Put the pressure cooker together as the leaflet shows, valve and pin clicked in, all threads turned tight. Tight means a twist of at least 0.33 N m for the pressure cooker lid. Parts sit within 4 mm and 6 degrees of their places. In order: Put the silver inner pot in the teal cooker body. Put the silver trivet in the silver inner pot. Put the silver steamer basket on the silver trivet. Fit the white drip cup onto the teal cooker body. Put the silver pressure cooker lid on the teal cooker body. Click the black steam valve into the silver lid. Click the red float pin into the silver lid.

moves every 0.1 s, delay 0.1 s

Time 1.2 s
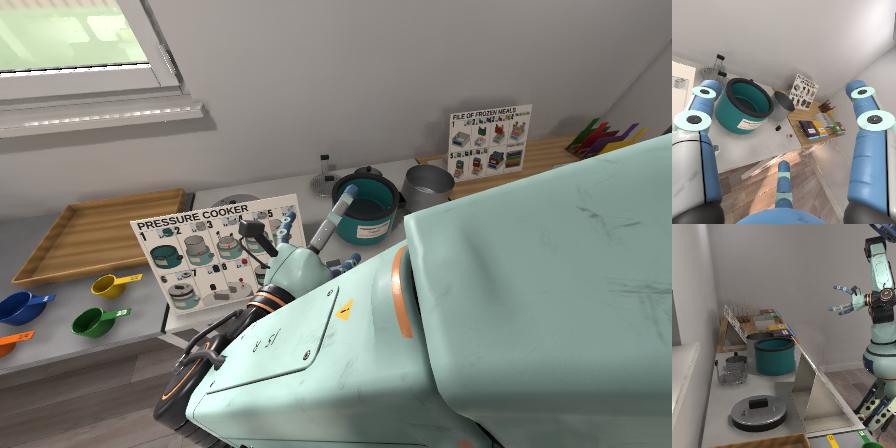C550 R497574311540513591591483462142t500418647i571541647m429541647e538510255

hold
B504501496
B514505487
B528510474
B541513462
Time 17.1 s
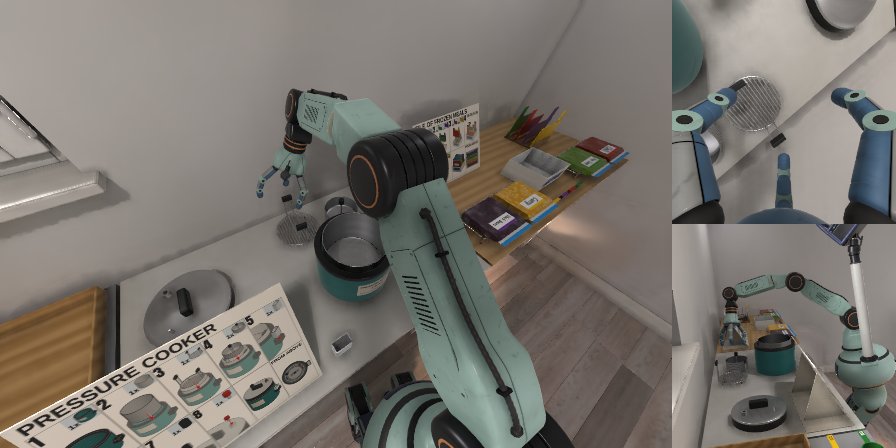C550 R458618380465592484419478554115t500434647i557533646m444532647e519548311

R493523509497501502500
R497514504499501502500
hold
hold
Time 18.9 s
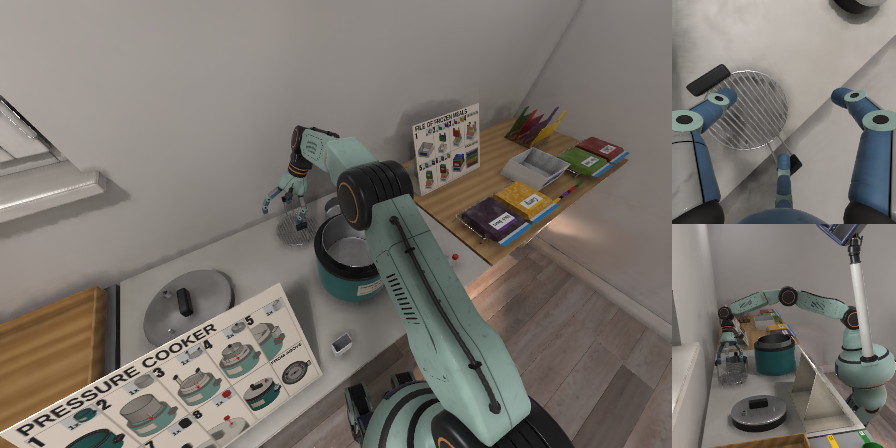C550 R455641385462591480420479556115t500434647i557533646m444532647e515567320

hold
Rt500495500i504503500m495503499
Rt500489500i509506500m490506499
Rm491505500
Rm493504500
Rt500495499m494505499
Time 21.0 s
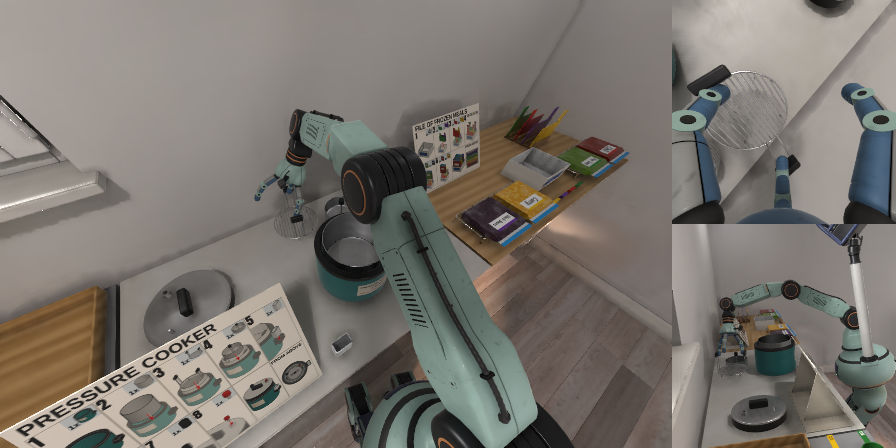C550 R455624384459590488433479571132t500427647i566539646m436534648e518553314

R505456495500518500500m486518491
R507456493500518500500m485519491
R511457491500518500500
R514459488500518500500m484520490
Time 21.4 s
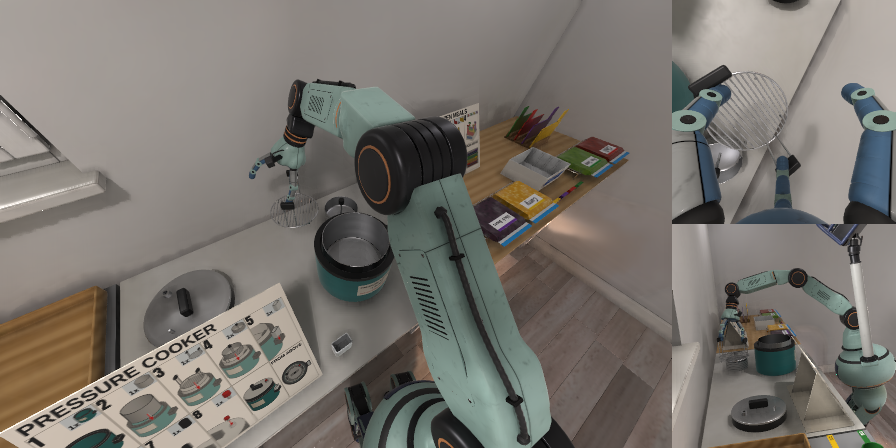C550 R457607383457590498452479585132t500428647i566539646m436534648e522541306

R519462485499518500500t500486496m484520490
R522466483499518500500m484521489
R525473481500517499500m483521489
R528478480500516499500t500484495
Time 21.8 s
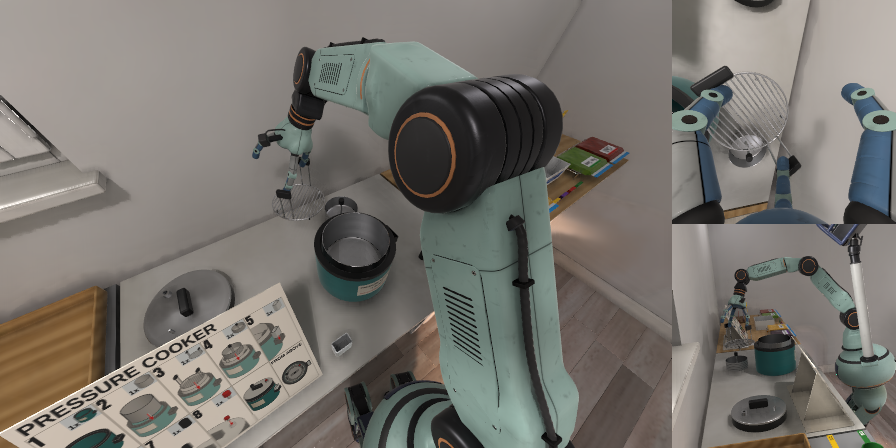C550 R465591377457590509477479595131t500429648i566539646m436535648e529527293

R530484479500516499500m482521488
R533488478499517499500
R535492477499517499500t500483494m481521487
R537496476500517499500t500482494m481522487
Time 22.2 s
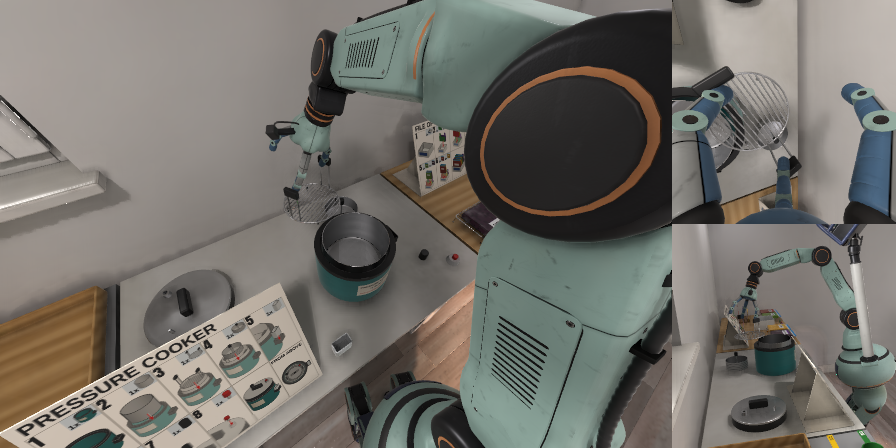C550 R478584368461590520501479598131t500430648i566539646m436536648e537517277

R538500476500518499500
R538503477499518499500t500481493m481522486
R538507479499518498500t500480493m480522486
R538511480499518498500m480523486
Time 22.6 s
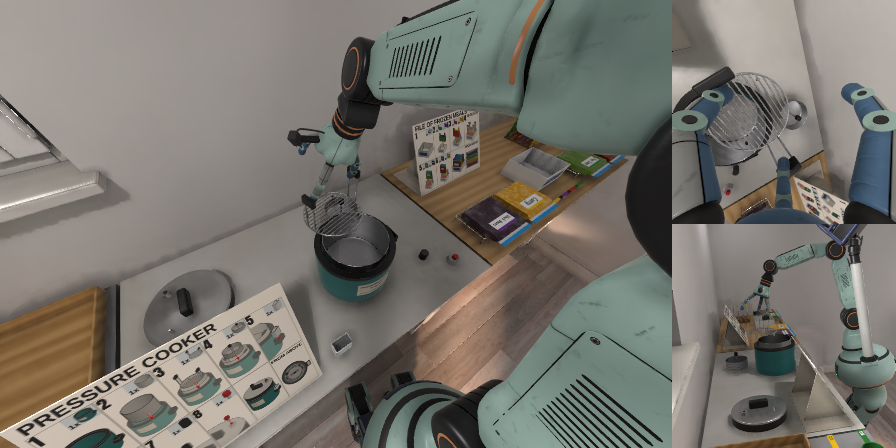C550 R494584358468590530527479594131t500430648i566539646m436536647e545511261

R531512485499516499500
R524512490500512499500m479523485
R513508495500507499500m479524485
hold
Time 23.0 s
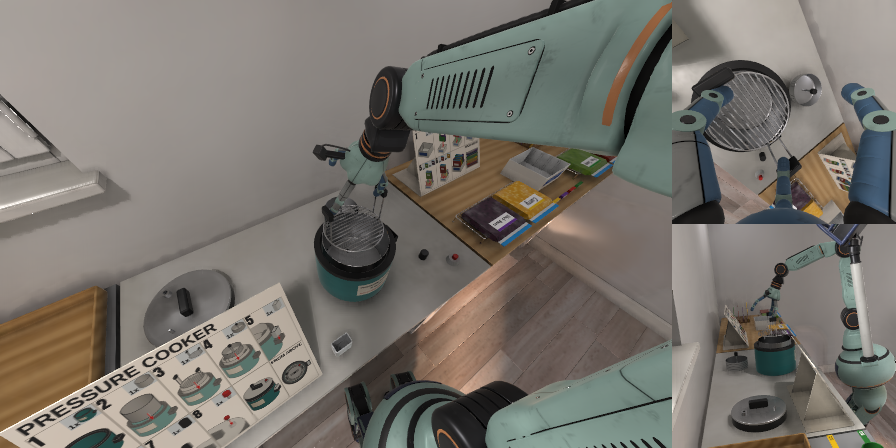C550 R508589352476590536548479585131t500430647i566539646m436536647e549509250

R500500500499500499500m478524484
hold
Rm478525483
Rm477525483
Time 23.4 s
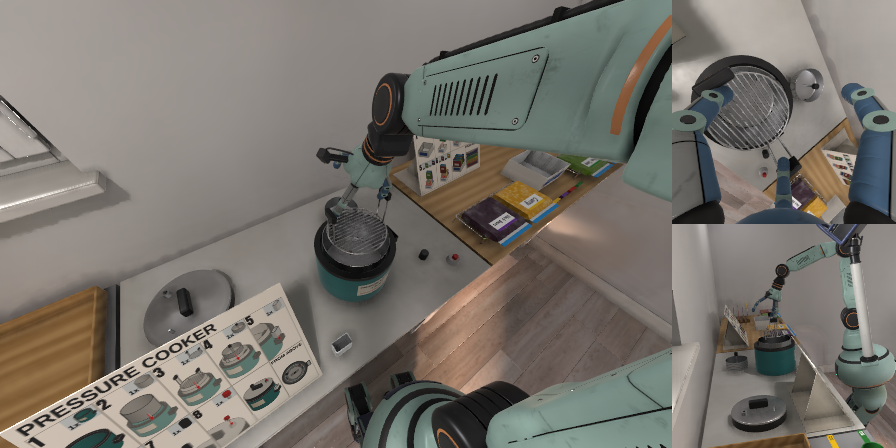C550 R509590351478591536550479584131t500430647i566539646m435536647e549509250

Rt500479493
Rm477526483
hold
Rm476526482
R501500500
R502505500500498501500m476526482
R502510500500497502500m476527482
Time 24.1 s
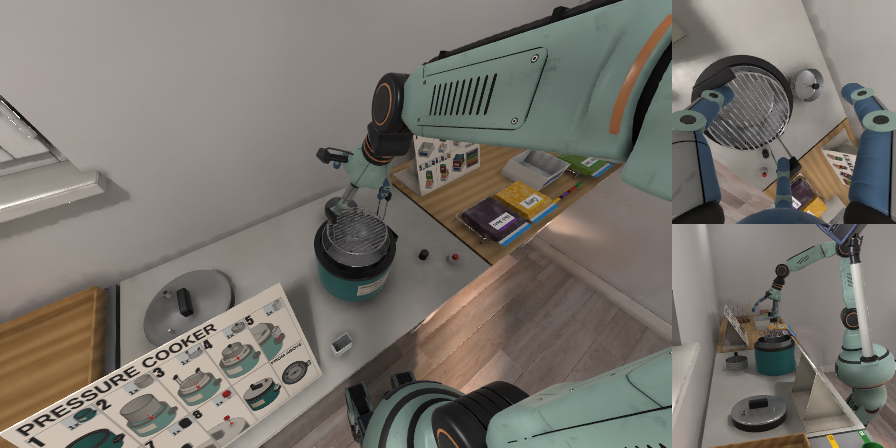C550 R509590351478591536550479584131t500431647i566539646m435537647e549509250

R501512500500498502500t500478493
R501513500m476527481
R501519500
R500525500m476527480
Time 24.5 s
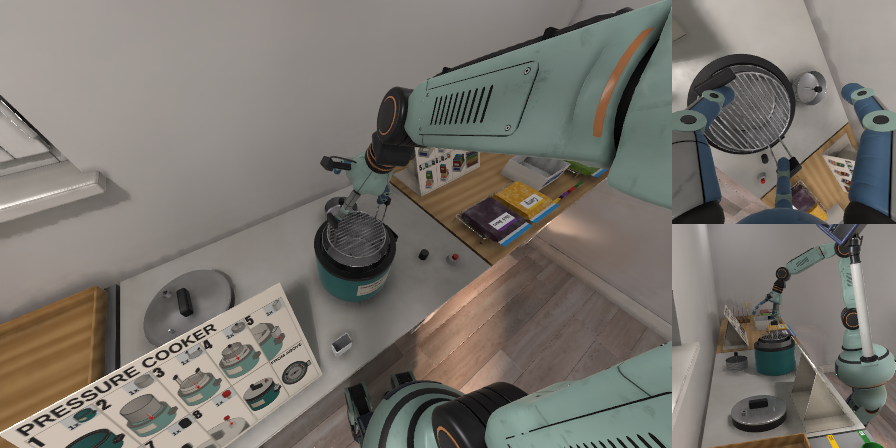C550 R510595351474590535548480586131t500431647i566539646m435537647e549509251

R500530500m475527480
R500533499t500477492m475528480
R501534499
R501535499t500476492
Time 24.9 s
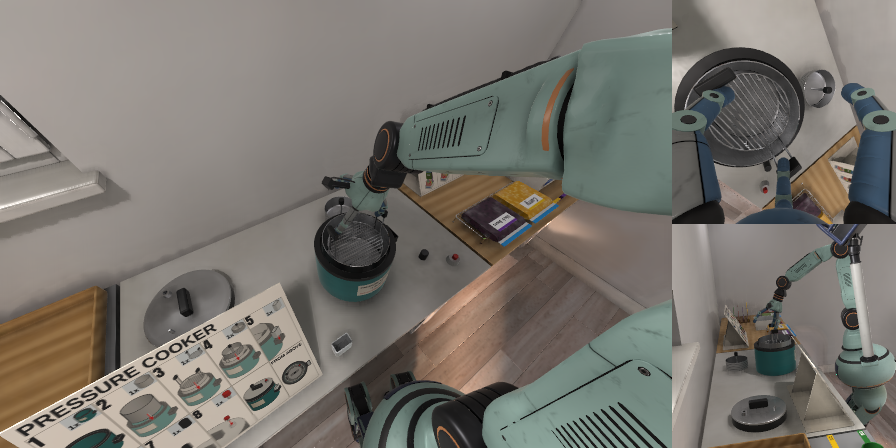C550 R510608351474590535547480586131t500431647i566539646m435537647e547510256

R501530500
R500525499m476528479
R500520499
R501518500m474527479
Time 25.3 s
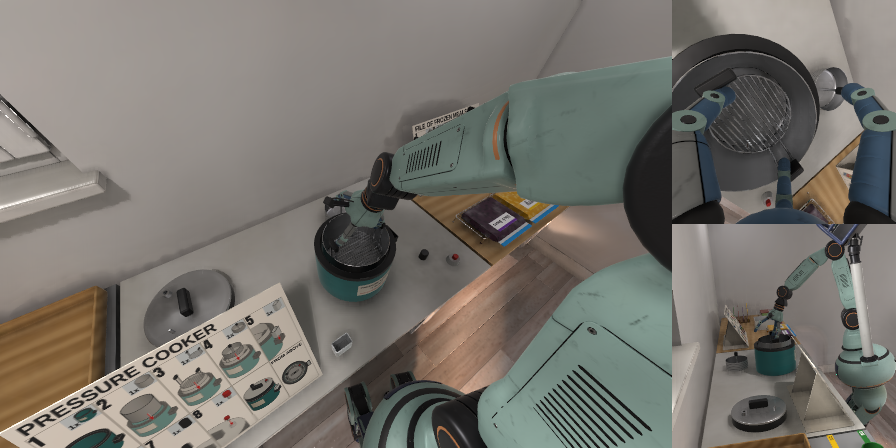C550 R510621351475590535548480586131t500433647i566539646m435539647e545512265

R501508502t500474492
R500501500
Rt500473491
Rm475526478
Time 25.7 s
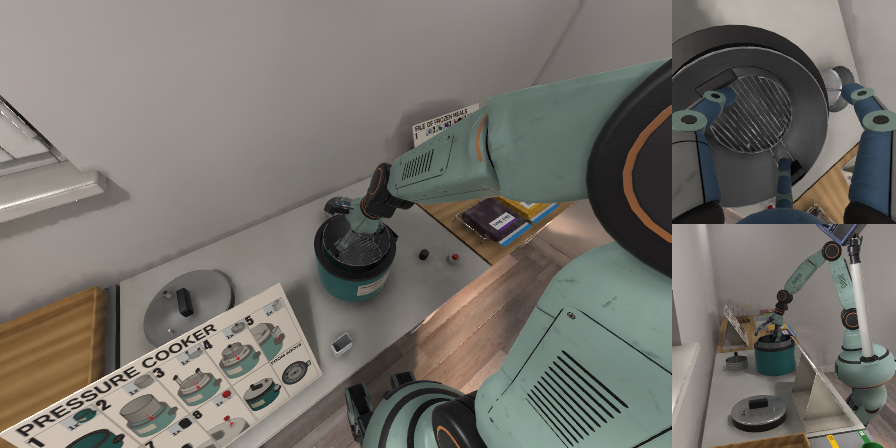C550 R510625351474590535548480586131t500433648i566539646m434539648e544512266

hold
Rt500472490
hold
Rt500471490
R500499500m475525479
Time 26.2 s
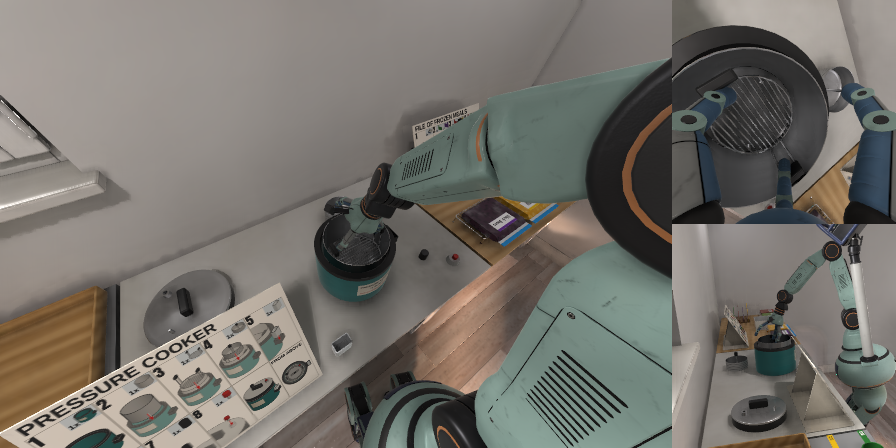C550 R510625351474590535548480586131t500433647i566539646m434539647e544512266

R500497500t500470490
R499496499
hold
R499499498
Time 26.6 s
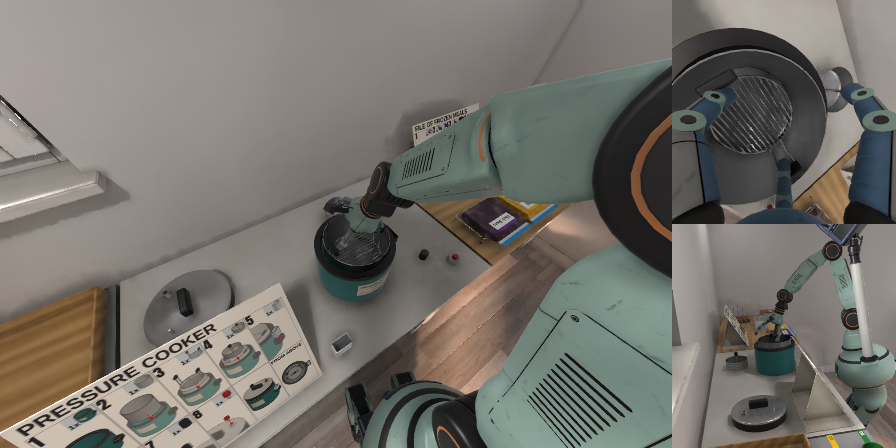C550 R510624351474590535547480586131t500433647i566539646m434538647e544512266

R499501499t500470490
R500503499
hold
Rt500469489
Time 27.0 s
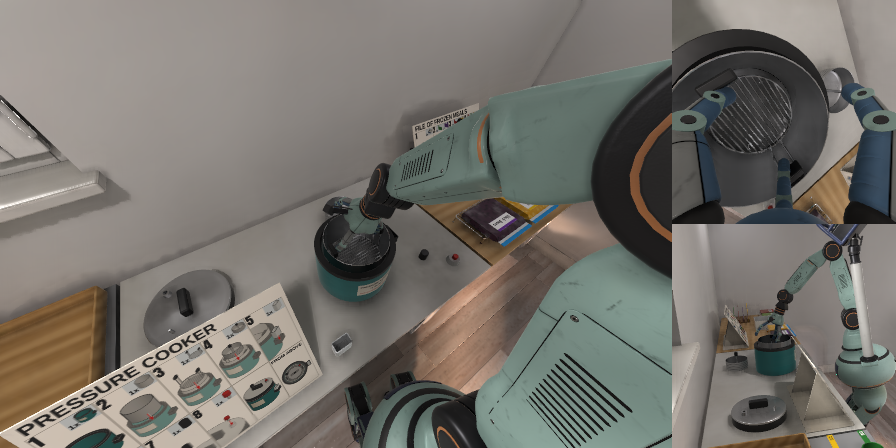C550 R509625351474590535547480586131t500433647i566539646m434538647e544512266

R500500500
hold
Rt500469489m476526479
hold
Rt500468489
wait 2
R500498501498500501500
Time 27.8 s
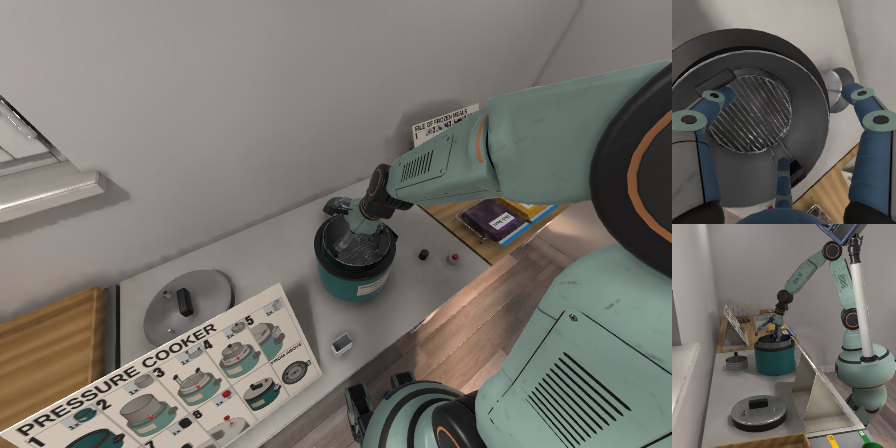C550 R509625351474590535547480586131t500432648i566539646m434537647e544512266

R500497502497499503500t500468488
R500500501498499503500
R500504500
Rt500467487
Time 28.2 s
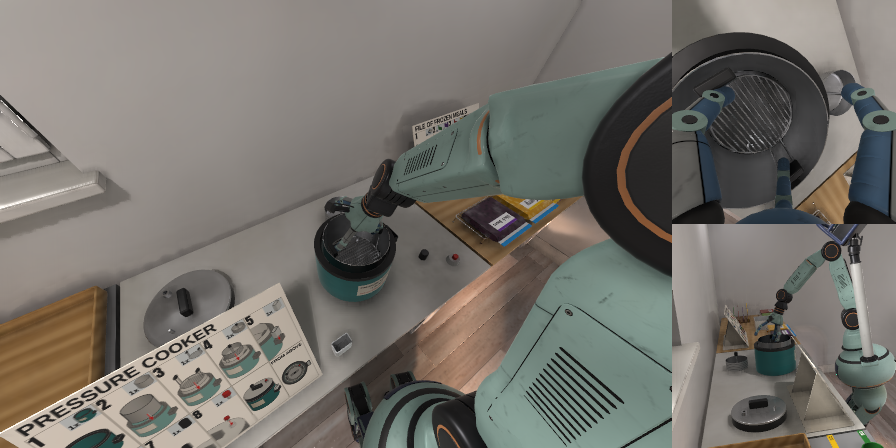C550 R509625351471590533547484587131t500432648i566539646m435537647e544512267

hold
Rm474528478
Rt500466486
hold
Rt500465486
hold
Rt500465485m474528477
Rt500465485m474529477
Rt500485495i495497500m492514492
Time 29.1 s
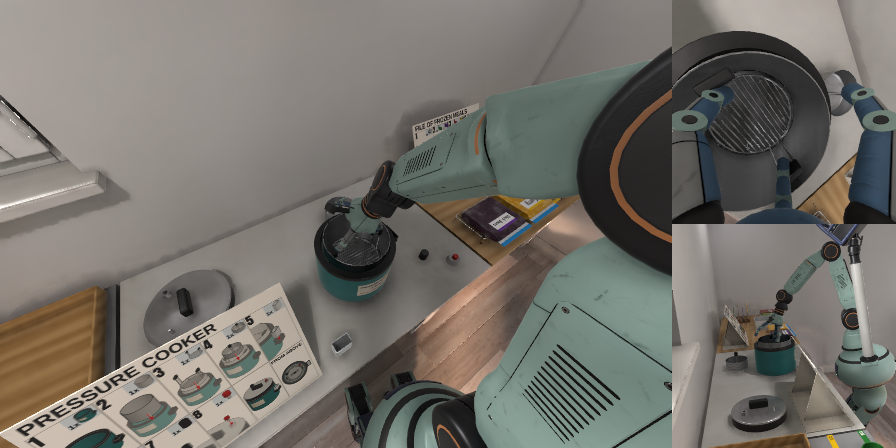C550 R509625351471590533547484587131t500431647i566539646m435536647e544512267

Rt500494499m500503498
Rt500498499i495497500m503500499
Rt500500499i497498500m503500499
Rt500501499
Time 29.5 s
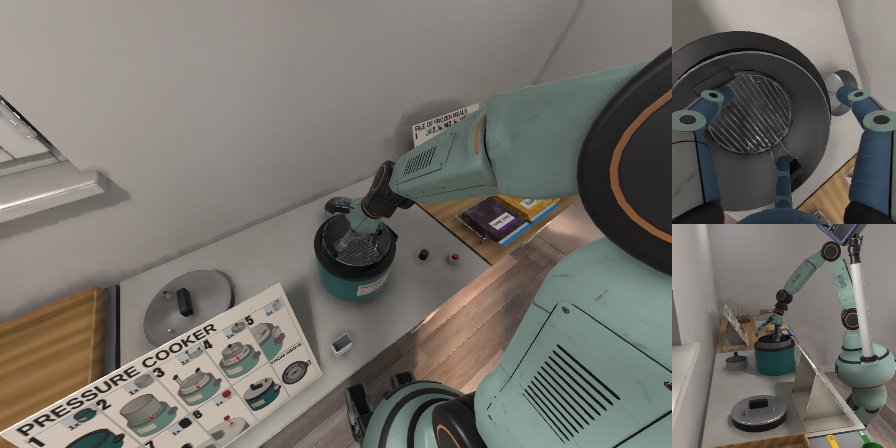C550 R509625351471590533547484587124t500431647i561536646m439534647e544512267

Rt500507502i487492502m512494502
Rt500523501i468481499m531482499
Rt500499500i501501500m498501500
hold
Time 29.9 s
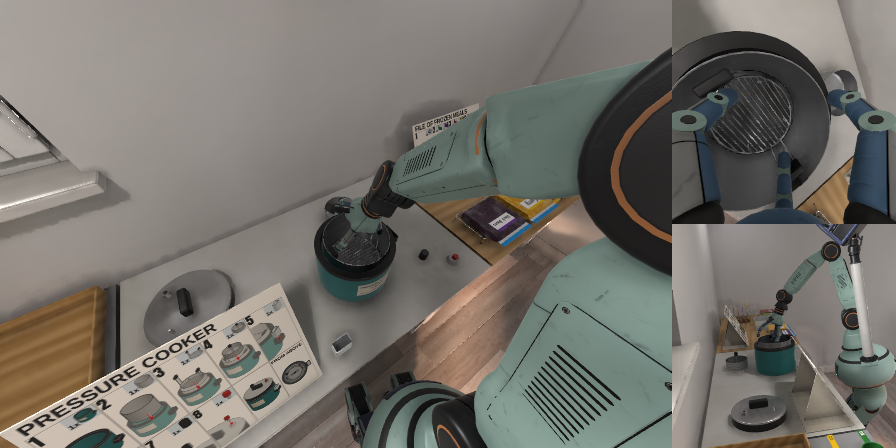C550 R509625351471590532547484587098t500440648i548528648m452528648e544512267

hold
hold
Ri503501499
hold
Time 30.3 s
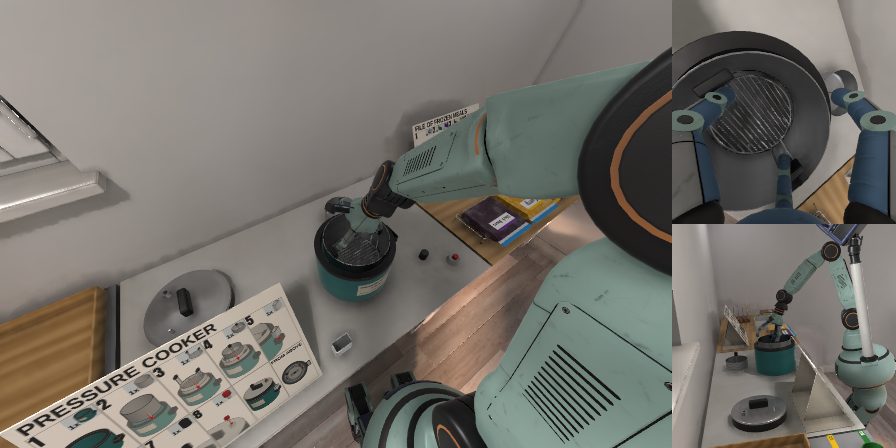C550 R509625351471590532547484587119t500432647i558534647m442534647e544512267

R500498500t500508500i495497500m505497500
R500488500t500513500i490494500m509494500
R500477501t500512500i490494500m509494500
R500470502i490494500m510494500
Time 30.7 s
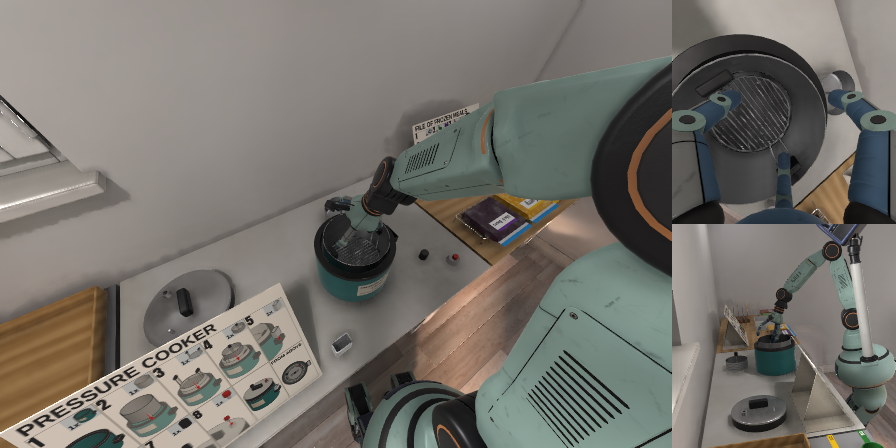C550 R509622351471590532547484587104t500441647i552530647m447530647e545512266

R499470506t500503500i490494500m510495500
R498474517499501499500t500503500i490494500m510495500
R497482529t500505500i490494500m510494500
R496493540500501498500t500508500i490494500m510494500
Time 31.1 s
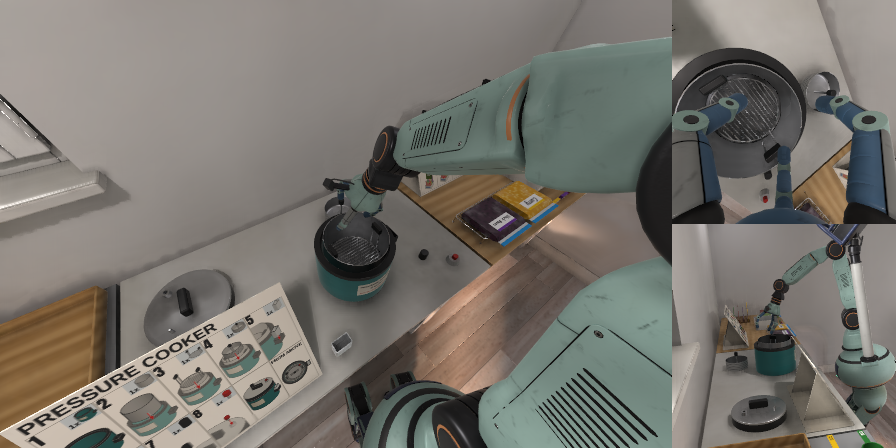C550 R509610356472590532548484586083t500447647i540523647m459524647e546511262

R496503547500501498500t500509500i490494500m510494500
R496510550500502498500t500511500i489494500m511494500
R496516550501502498500t500512500i495497500m506497500
R495520548t500512500i495497500m505497500
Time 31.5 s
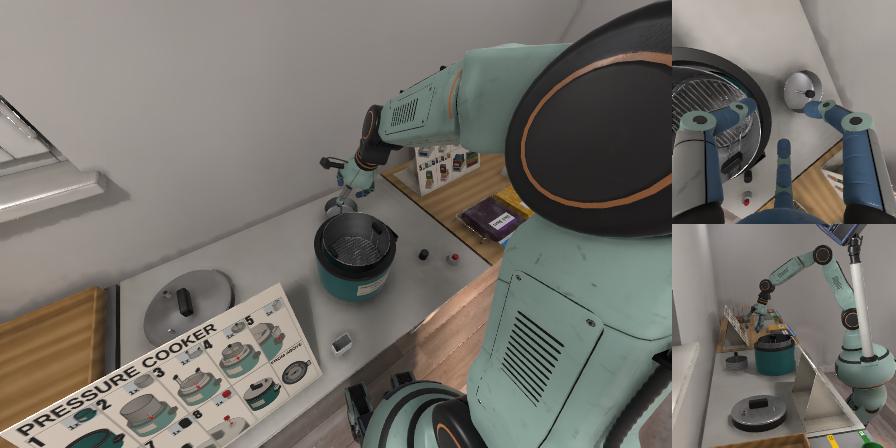C550 R508611376476592532549483585057t500458647i529516647m470517647e542516278

R495524546502501499500t500502499i497498499m503498499
R496528543501502498500t500510497i483491494m517490494
R496531540t500505500i499500500m502499500
R497535535500501498500t500512497i488493495m512493495
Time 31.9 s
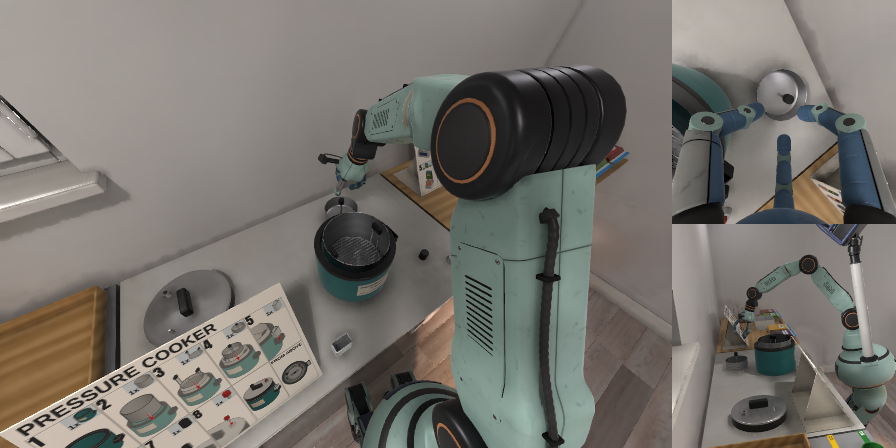C550 R506622396479592532550482584035t500469645i519511644m480511644e538528296

R498536528t500500501i507504502m493504502
R498530517501501499500i506503502
R499521508t500496502
R499510502
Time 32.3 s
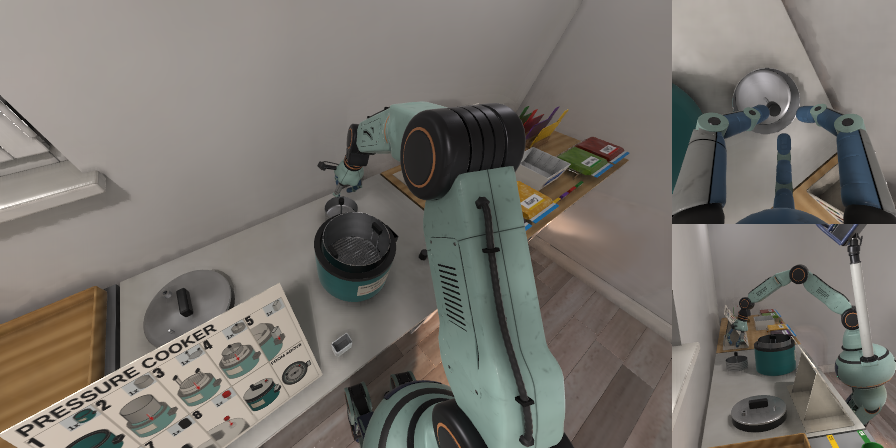C550 R505636406481593532551481584038t500472646i523513646m477513646e535540309

R500504500500500500500
hold
hold
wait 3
R501511500
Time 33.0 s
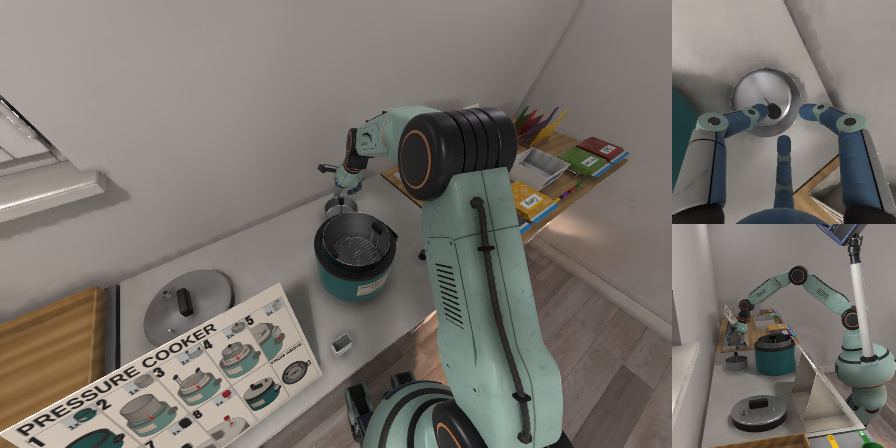C550 R505637406481593532551481584042t500471647i525514646m475515646e535541310

R501522500500501500500
R501524500
R501520500
R501517500
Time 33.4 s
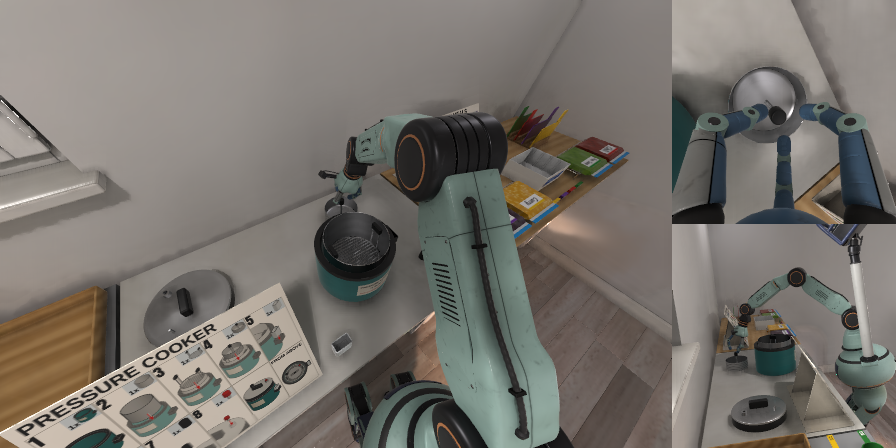C550 R505645406481593532552481583042t500471647i525514647m475515646e534544313

R500515500
R500510499
hold
R500500500
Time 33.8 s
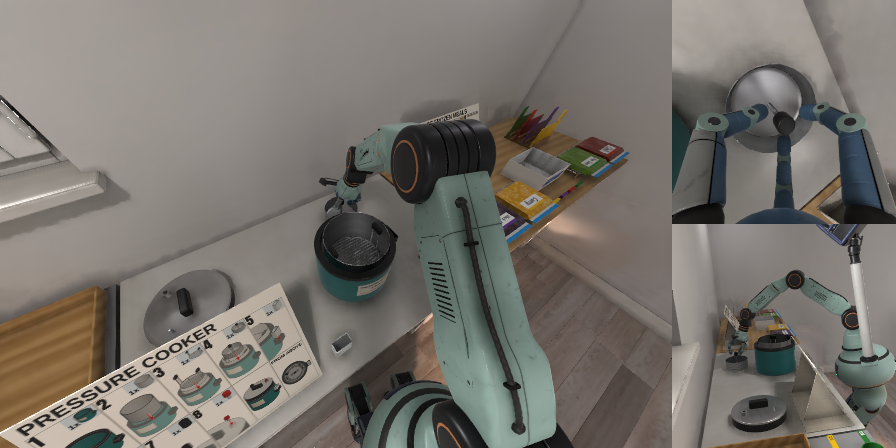C550 R506651406481593532552481583042t500471647i525514647m475515646e534547315

hold
hold
Rt500505500i496498500m503498500
hold
Rt500505500i496498500m503498500
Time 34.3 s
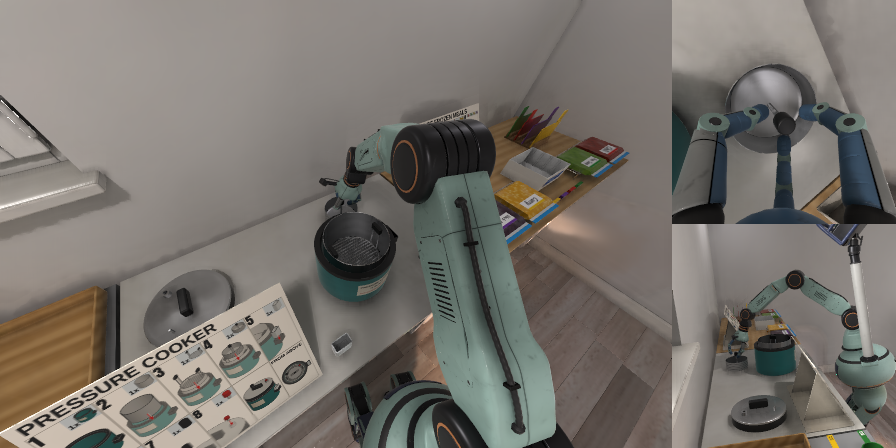C550 R505651406481593532552481583037t500474647i523513647m477513646e534547315

Rt500505500i496497500m503498500
Rt500505500i496497500m503498500
Rt500505500i496497500m503498500
Rt500505500i496498500m503498500
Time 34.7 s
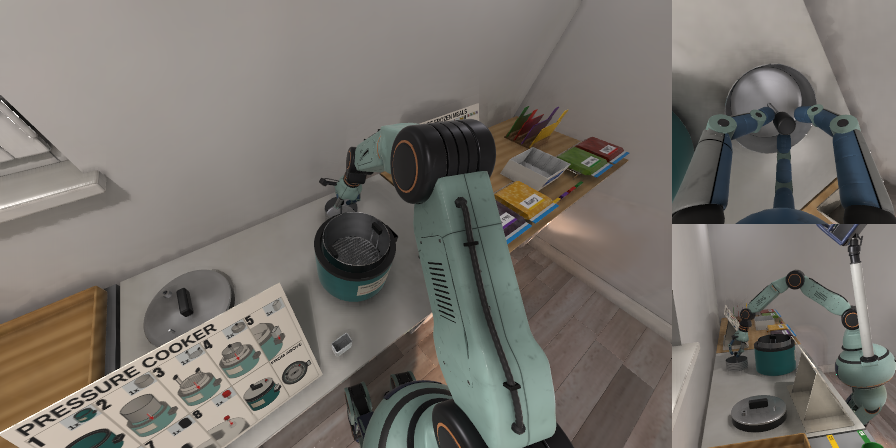C550 R505651406481593532552481583028t500479647i519510647m479512646e534547315

Rt500500499i495498500m503498500
Rt500499500i495498500m504498501
Ri500500499
Rm504498500
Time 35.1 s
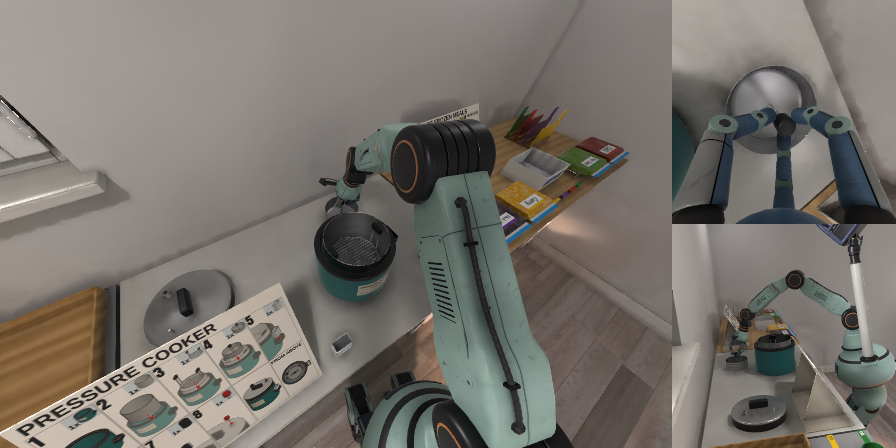C550 R505651406481593533552481583022t500480646i515509647m483510647e534547315

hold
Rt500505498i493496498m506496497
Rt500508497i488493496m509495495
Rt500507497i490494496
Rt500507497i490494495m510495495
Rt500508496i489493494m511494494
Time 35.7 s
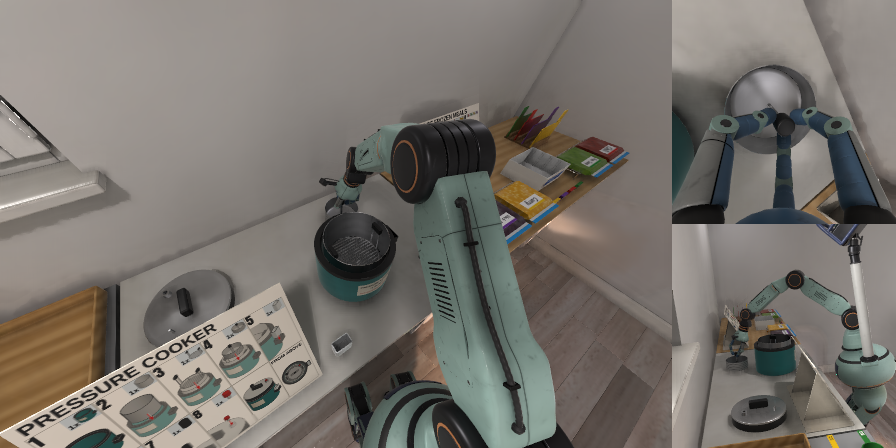C550 R505651406481593532552481583018t500482646i514508646m486508646e534547315

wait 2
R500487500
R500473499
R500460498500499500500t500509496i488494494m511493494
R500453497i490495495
